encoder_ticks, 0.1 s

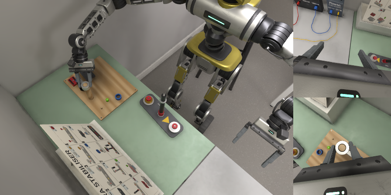R joints 70 58 -78 67 -75 54 -43, 585 -358 133, 41 38 -83, 69 -73 0, 41. L joints -21 69 30 128 -118 67 21, 429 383 245, 69 -6 -72, -10 -99 -2, 110. Torso joints 468. Base. Camera 824 224 1004, -38 -31 -87, -64 77 1
2841,2703,1160,2811,1195,2663,1554,41,1805,2828,2389,3505,704,2806,2292,110,468,0,0,2048

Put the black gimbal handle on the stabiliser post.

2879,2723,1166,2848,1182,2700,1591,30,1804,2828,2389,3505,704,2806,2291,110,468,0,0,2048
